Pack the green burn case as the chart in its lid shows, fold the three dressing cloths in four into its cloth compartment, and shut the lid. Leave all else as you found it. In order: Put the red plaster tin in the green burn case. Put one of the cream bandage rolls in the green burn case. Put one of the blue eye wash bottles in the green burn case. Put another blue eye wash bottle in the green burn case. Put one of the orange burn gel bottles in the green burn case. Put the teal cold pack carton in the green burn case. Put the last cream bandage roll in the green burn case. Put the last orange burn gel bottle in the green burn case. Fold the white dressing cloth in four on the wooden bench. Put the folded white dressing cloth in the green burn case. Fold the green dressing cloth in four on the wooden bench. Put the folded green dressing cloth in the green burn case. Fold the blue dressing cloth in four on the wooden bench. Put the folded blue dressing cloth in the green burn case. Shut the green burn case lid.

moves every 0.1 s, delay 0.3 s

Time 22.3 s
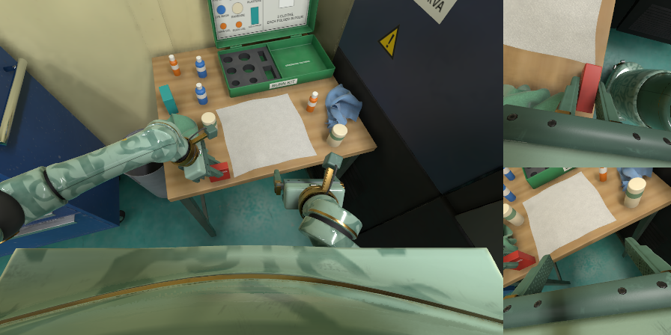C563 R530626310500567574600499500110e563607208 L476651324546588512525500403025e396587272 E500563

hold
L500500499500500500500
hold
hold
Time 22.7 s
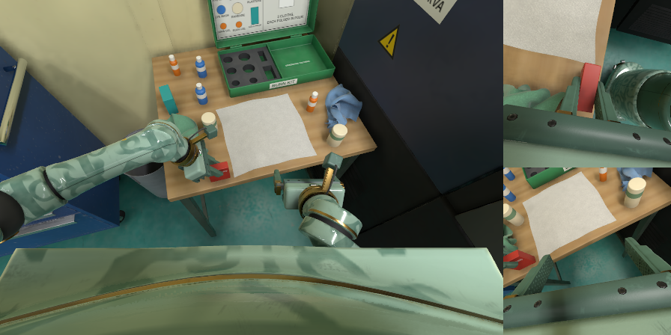C563 R530626310500567574600499500110e563607208 L476651324546588512525500403022e396587272 E500563

L500496500
L500492500
L500486501
L500482501
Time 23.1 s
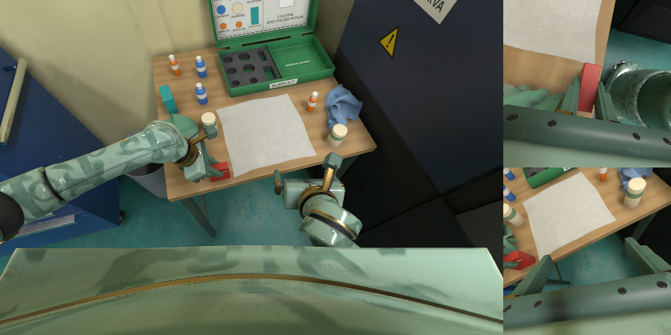C563 R530626310500567574600499500110e563607208 L476650324546588512525500403022e396587272 E500563

L500477502500498500500
L500475502500495500500
L500475504500492500500
L499478505500489500500
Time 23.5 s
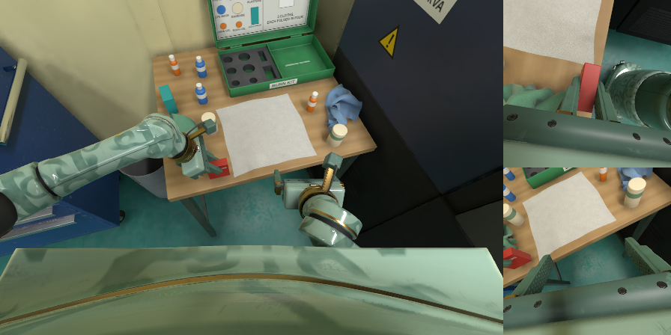C563 R530626310500567574600499500110e563607208 L476644324545588512526500403022e395585273 E500563

L499479506500486500500
L498479506500484500500
L498479506500483500500
L498480506500483500500
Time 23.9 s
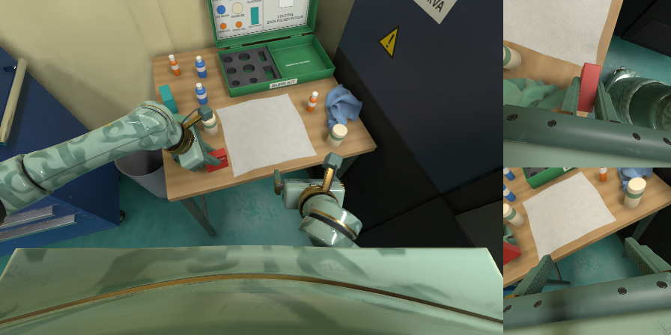C563 R530626310500567574600499500110e563607208 L476635326543588518538500408022e392582275 E500563

L498480506500484500500
L498480506500484500500
L498482505500485500500
L499485505500487500500
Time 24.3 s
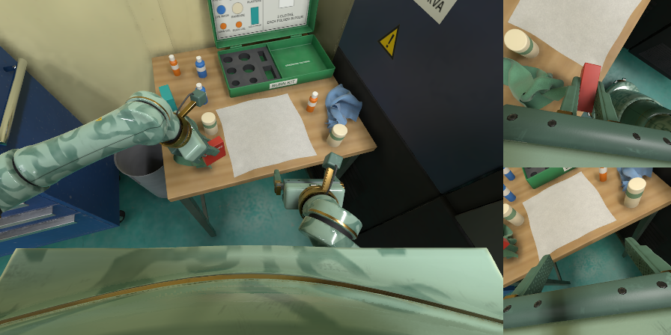C563 R530626310500567574600499500110e563607208 L475626328538588528559500420022e392581276 E500563

L499489503500491500500
L499493502500494500500
L499496501
L500498500
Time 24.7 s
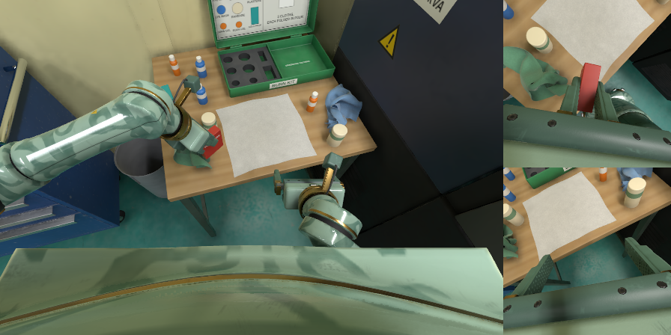C563 R530626310500567574600499500110e563607208 L474619331531588535574500433022e393580278 E500563

hold
hold
hold
hold
Re512502508
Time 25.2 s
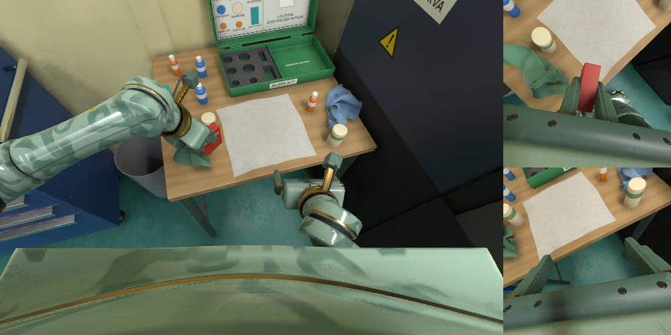C563 R530626310500567574600499500110e563607208 L474618331530588536577500436022e393579279 E500563

Re524503516
Re530503521
Re525502519
hold
hold
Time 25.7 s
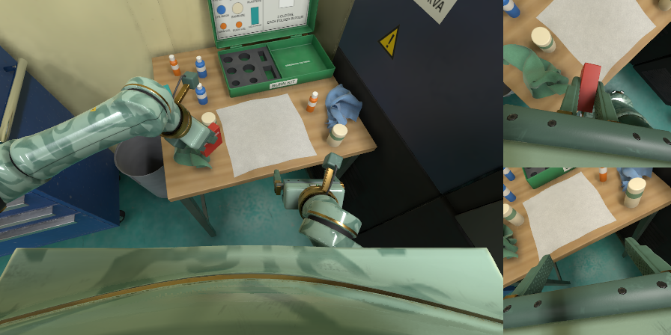C563 R530626310500567574600499500110e568608211 L474618331530588536577500436022e393579279 E500563

hold
R500499500
hold
hold
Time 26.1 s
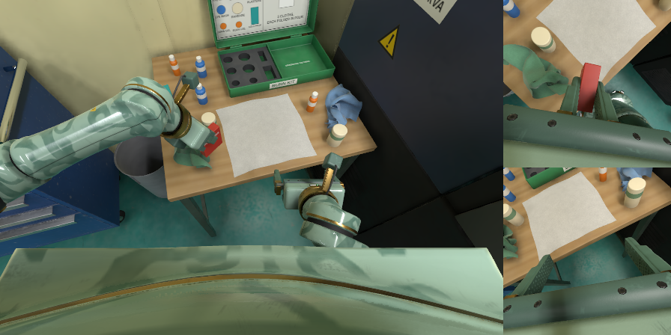C563 R530626310500567574600499500110e574608216 L474618331530588536577500436022e393579279 E500563

B503499498
B508497495
B512496493
B516495491
B520494488
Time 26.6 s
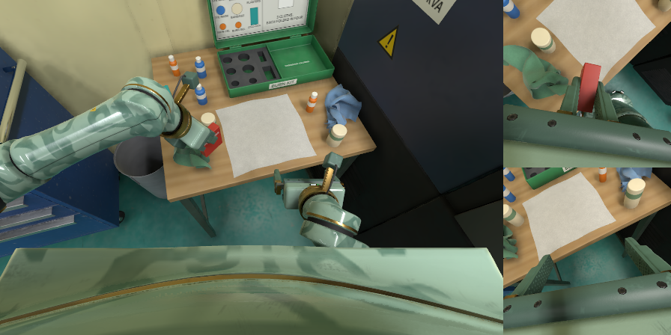C563 R530626310500567574600499500110e574608216 L474618331530588536577500436022e393579279 E500563

B524492486
B527491484
B530490482
B532489481
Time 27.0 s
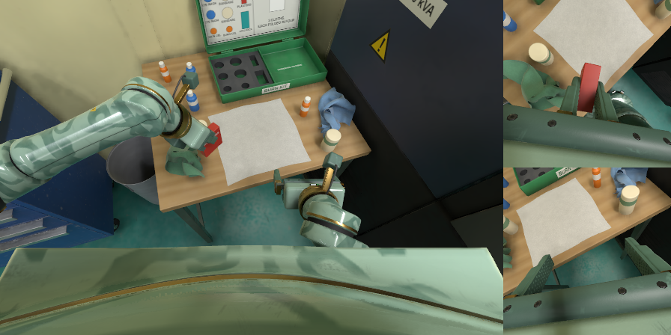C563 R530626310500567574600499500110e574608215 L474618331530588536577500436022e393579277 E500563

B533488480
B535488480
B535488480
B535488479
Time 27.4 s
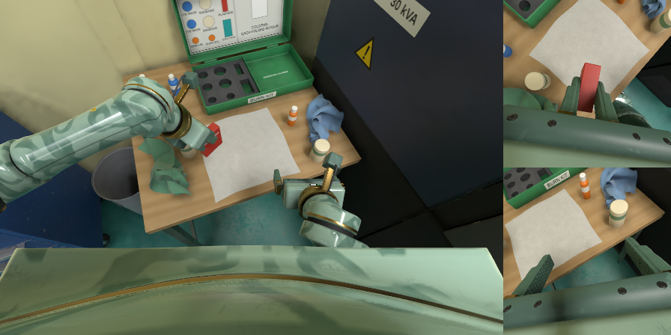C563 R530626310500567574600499500110e573608214 L474618331530588536577500436022e393579276 E500563

B534488479
B533489480
B532489482
B529490483
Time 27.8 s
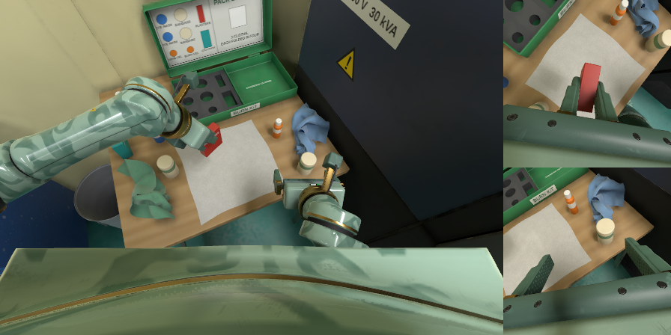C563 R530626310500567574600499500110e573608214 L474618331530588536577500436022e392579276 E500563

B526491485
B523493486
B519494489
B514495491
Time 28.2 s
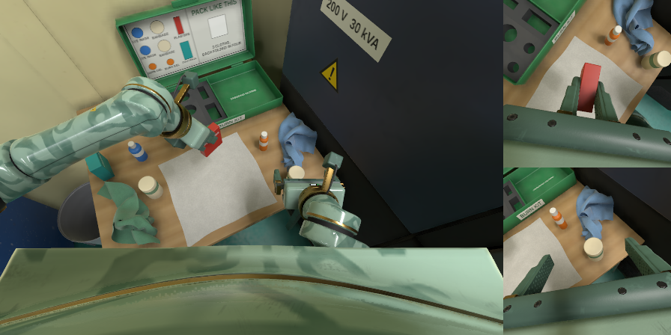C563 R530626309500567574600499500110e573608214 L474618331530588536577500436022e393579276 E500563

B510496494
B506498497
hold
hold
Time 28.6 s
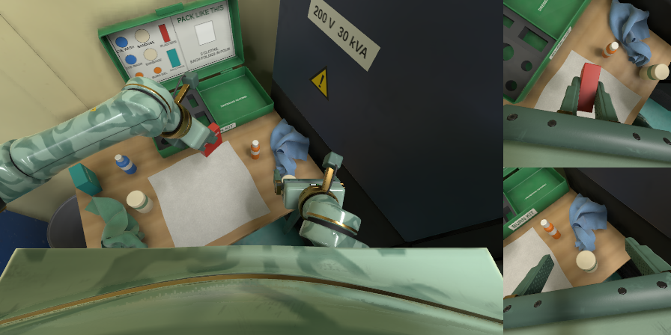C563 R530626309500567574600499500110e574608215 L474618331530588536577500436022e393579277 E500563

hold
hold
hold
hold
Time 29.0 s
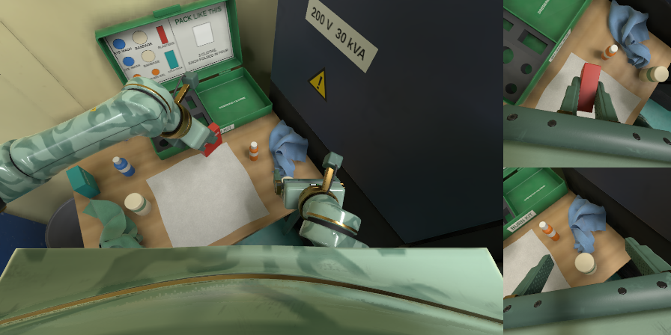C563 R530626310500567574600499500110e574608216 L474618331530588536577500436022e393579279 E500563

E502500
E517495
E545487
E577477
E597471
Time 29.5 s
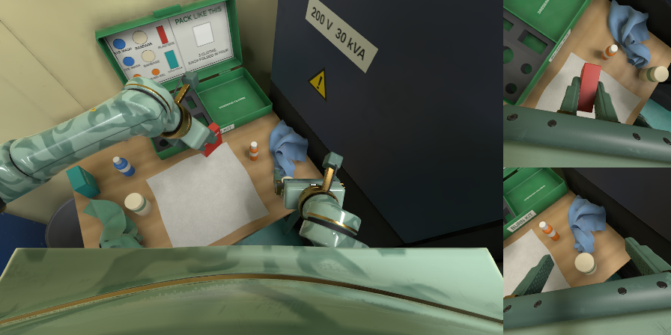C563 R530626310500567574600499500110e574608216 L474618331530588536577500436022e393579279 E500563

E595471
E572478
hold
hold
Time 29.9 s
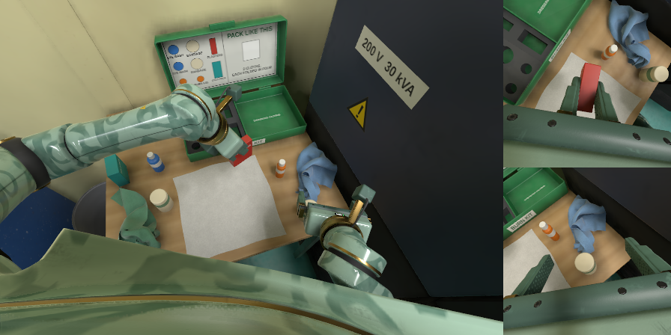C559 R547627299519567572597499475110e567610197 L499619333538588527558500419022e408581302 E514559

hold
hold
hold
hold
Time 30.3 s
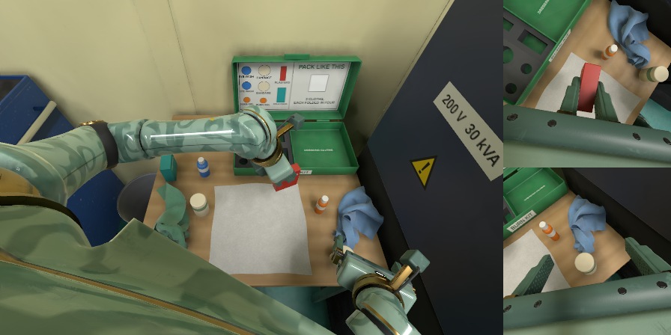C554 R562628284536567565588499453110e556611180 L523621329544588517537500407022e427582321 E528554

hold
L500500503500498500500
L500501506500496500500
L501502512500493500500
L502503517500490500500
L502503521500487500500
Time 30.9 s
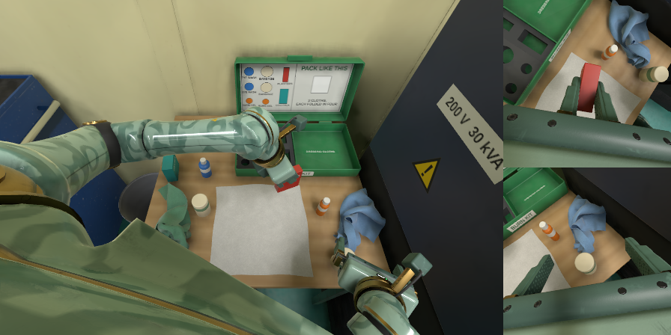C554 R562628283536567565588499452110e556611180 L524621329543588518537500407022e428582322 E529554

L502504524500485500500
L502504526501484500500
L502504525501484500500
L502504525501484500500
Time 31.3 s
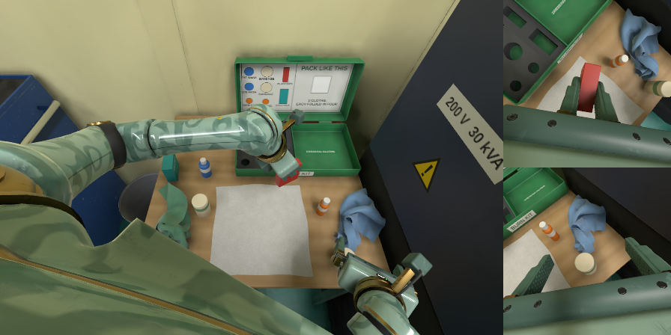C554 R562628283536567565588499452110e556611180 L525622337540589524552500414022e431583322 E529554

L502505525500484499500
L502505526500484499500
L502504526500484500500
L502503525501484500500
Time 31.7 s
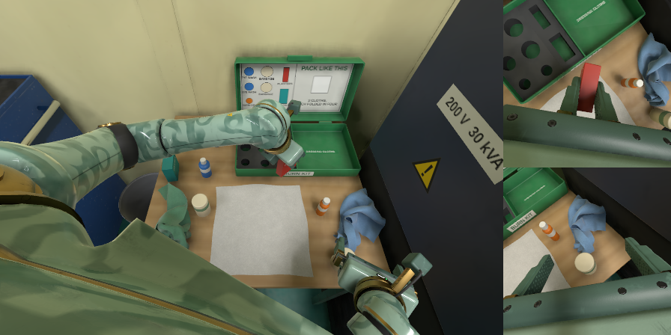C554 R562628283536567565588499452110e556611180 L525624347534588532568500427022e435584322 E529554

L502504524501484500500
L501505524500484500500
L501504525500484500500
L501504525501484500500
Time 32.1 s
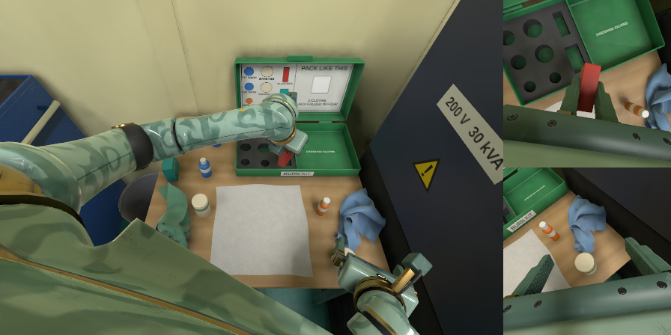C554 R562628283536567565588499452110e556611180 L526626358526588539583500445022e441585322 E529554

L502504524501485500500
L501505524501486500500
L501506524500487500500
L501508524500488500500
